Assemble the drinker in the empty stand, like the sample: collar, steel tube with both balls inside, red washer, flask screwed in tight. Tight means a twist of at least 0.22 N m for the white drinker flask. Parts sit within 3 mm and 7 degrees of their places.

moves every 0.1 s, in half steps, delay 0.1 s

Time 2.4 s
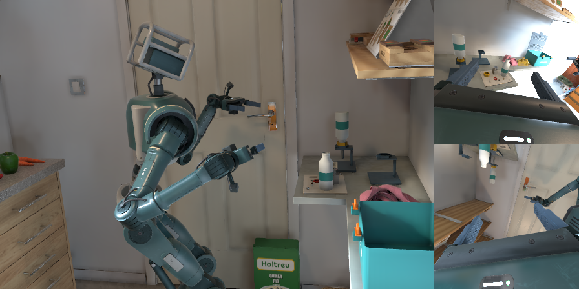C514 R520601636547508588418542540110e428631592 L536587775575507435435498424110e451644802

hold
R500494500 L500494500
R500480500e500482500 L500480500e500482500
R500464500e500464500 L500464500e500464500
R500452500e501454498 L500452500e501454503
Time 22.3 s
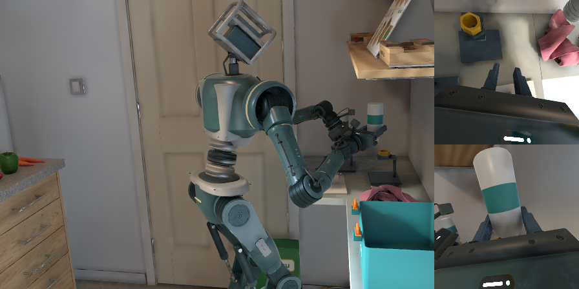C514 R648599693578474556558500419055e562626602 L629632715552579468445501416030e552608787

L399542474501520504497
L399544474499520504497
L401544475500520502500
L403544475502518502500
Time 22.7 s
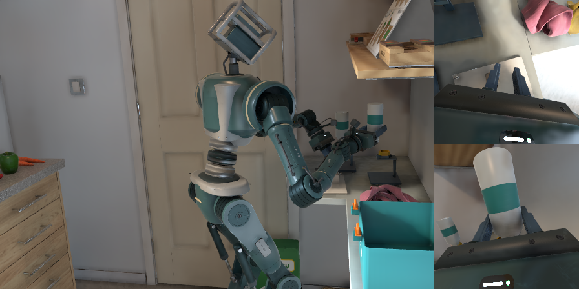C514 R648599693579474556558500419055e562626602 L608641710545580461434501425027e543615792

L403546475502518502500
L411544476501518504500
L422538480501518504500
L444528486500514502500
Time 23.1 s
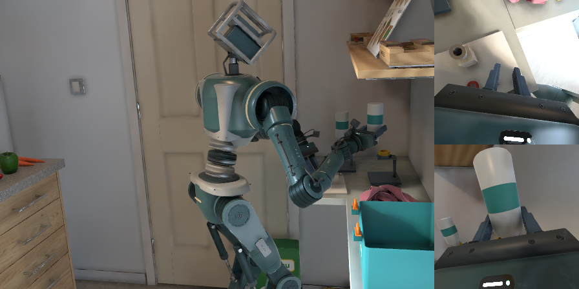C514 R648599693579474556558500419055e562626602 L589650705538582457425500434027e535620794

L463518491500508500500
L483510495
hold
hold
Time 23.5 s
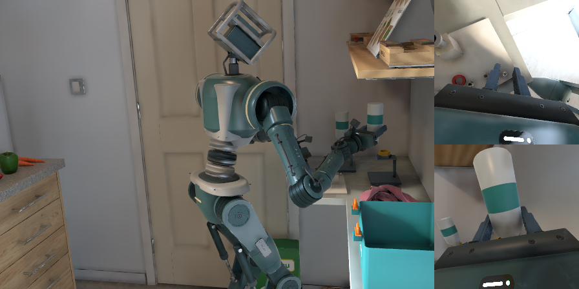C514 R648599693579474556558500419055e562626602 L585652704537582456423500437027e532621795

hold
L500514500500500500496
L498528498500500500495
L498532500
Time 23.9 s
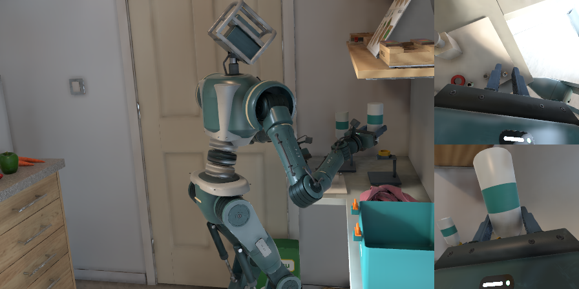C514 R648599693579474556558500419055e562626602 L585655703537582455423500437022e531622794

L500528500
L500520500
L498512500
L500506500
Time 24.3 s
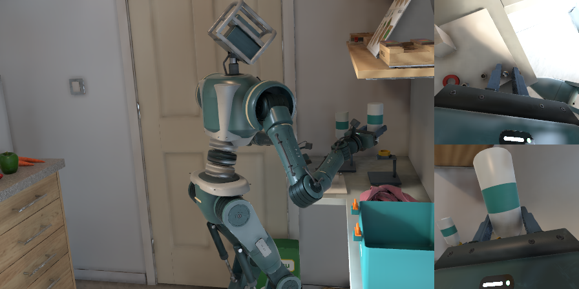C514 R648599693579474556558500419055e562626602 L584659703537582455423500437022e530624794

hold
L500500500
L500498500500500500487
hold
hold
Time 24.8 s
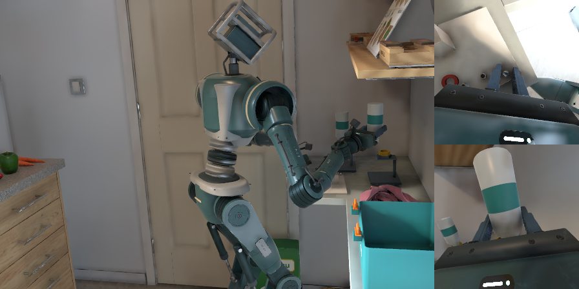C514 R648599693579474556558500419055e562626602 L585660703537582456423500436018e530624794

hold
hold
hold
L510480504500496500500
L523460510498492500500
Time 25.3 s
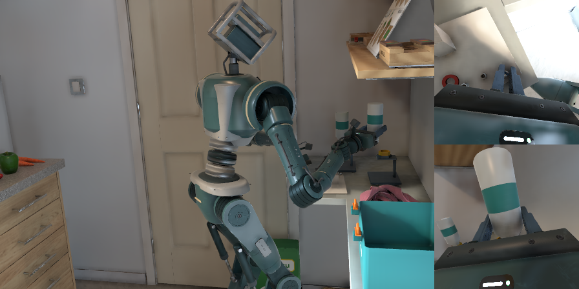C514 R648599693579474556558500419055e562626602 L585659703537582456423500436011e530623794

L541446521498486498500
L558444530497480495500
L571446535497478495500
L580452540497476495500
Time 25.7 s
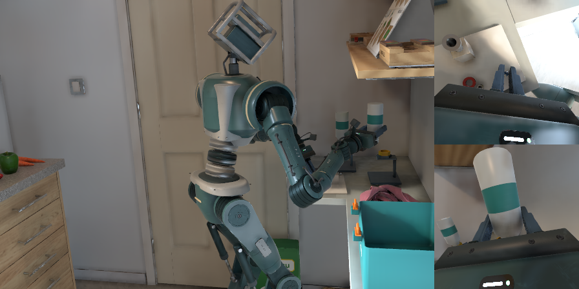C514 R648599693579474556558500419055e562626602 L594648708543580459431500428011e535620795

L584464541497476495500
L578478540497476495500
L562494531497480495500
L543506522497484495500
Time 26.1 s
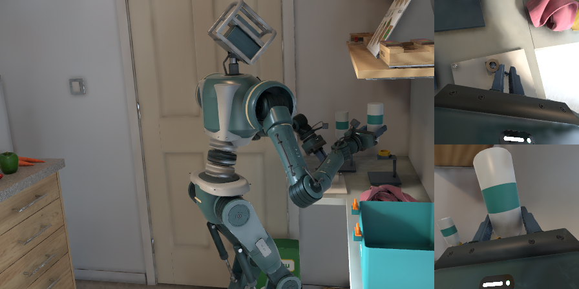C514 R648599693579474556558500419055e562626602 L611642717552578465444500417011e538617794

L522510512498490498500
L509508506
L502506500
hold
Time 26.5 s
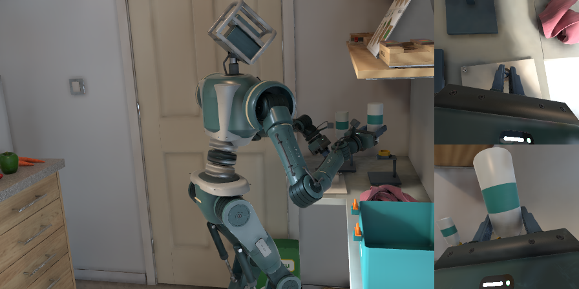C514 R648599693579474556558500419055e562626602 L615643719555577467449500414011e538618793

hold
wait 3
L498500500
hold
hold
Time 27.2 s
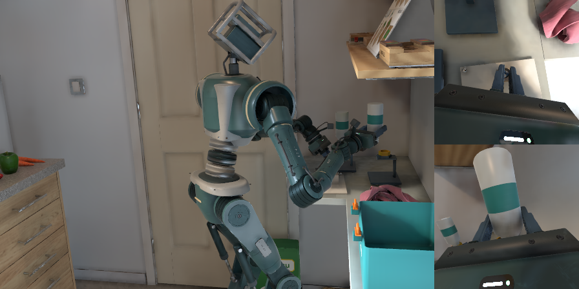C514 R648599693579474556558500419055e562626602 L615643719555577467449500414011e538618793

hold
L500500500500500500509
hold
hold
hold
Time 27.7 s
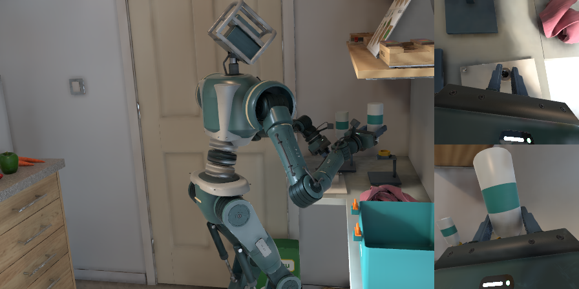C514 R648599693579474556558500419055e562626602 L615643719555577467449500414020e538618793

hold
hold
L507486516500496500503
L517476531500492500508
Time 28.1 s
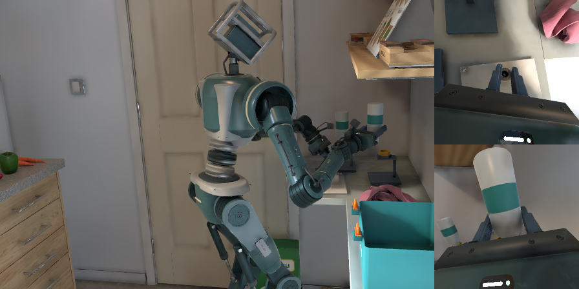C514 R648599693579474556558500419055e562626602 L615643719555577467449500414020e538618793

L528478550500488500500
L534494561500486500500
L537514567500486500500
L537532567500486500500
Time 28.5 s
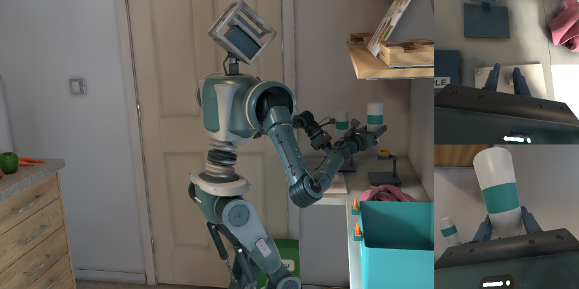C514 R648599693579474556558500419055e562626602 L621640730558577472457500410028e537615797

L530546558500488500500
L525550545500492500500
L515542529500494500500
L509528518
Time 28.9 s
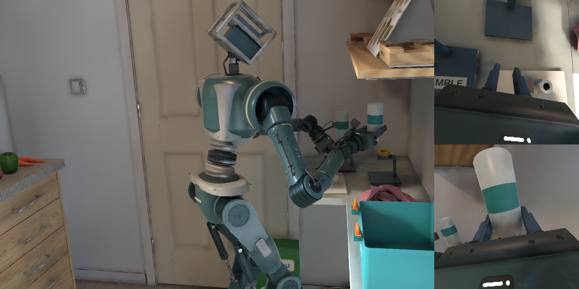C514 R648599693579474556558500419055e562626602 L627649741559577476464500407028e534617798

L503514509
hold
hold
hold
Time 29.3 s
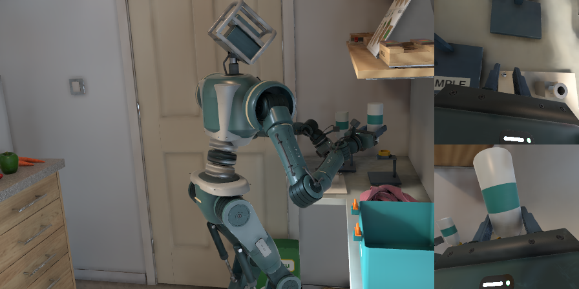C514 R648599693579474556558500419055e562626602 L628652742560577477464500407028e534617798

L502514500500500500495
L502528502
L500532502
L500526500
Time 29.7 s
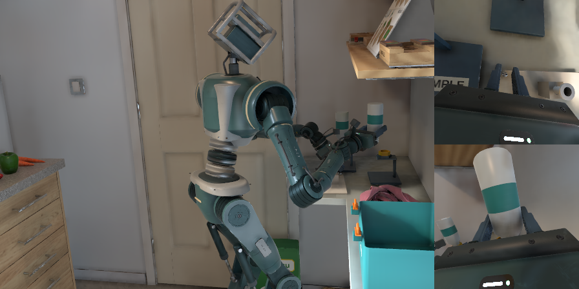C514 R648599693579474556558500419055e562626602 L628656743560577477464500407023e533618798

L500520500
L500512500
L500506498
hold
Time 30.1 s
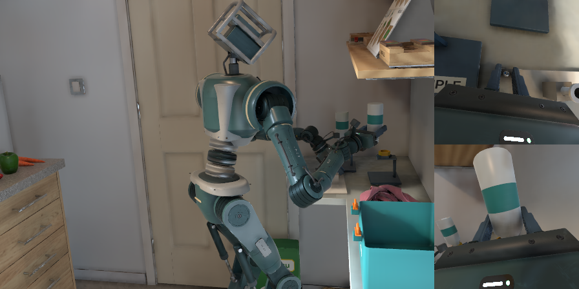C514 R648599693579474556558500419055e562626602 L628659743560577477464500407023e533619797

L500500500
L500500500500500500486
hold
L500500500
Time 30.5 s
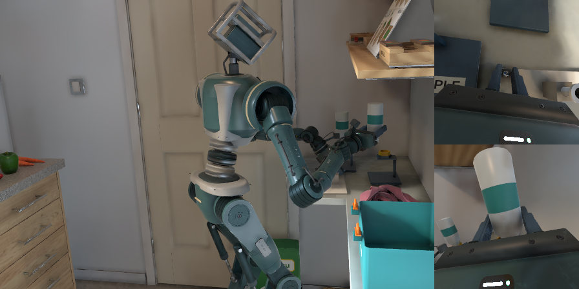C514 R648599693579474556558500419055e562626602 L628660743560577477464500407012e533619797

hold
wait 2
L497478495
L494458489500502500500
L488440478500506498500e514480513
